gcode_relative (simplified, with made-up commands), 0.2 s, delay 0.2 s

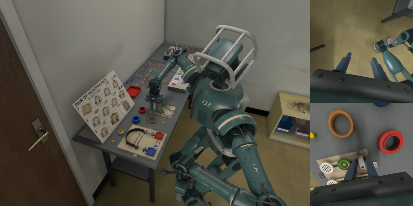R 280 -349 27, 1 0 -100, 82 -57 1, 25. L 303 298 66, 1 0 -100, -59 -81 0, 57. Base. Camera 518 716 950, -17 -76 -62, -97 22 0

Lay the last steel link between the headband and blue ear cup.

T1 G91 G1 X0.2 Y0.9 Z1.8 A0.0 B0.0 C0.5 S9.9
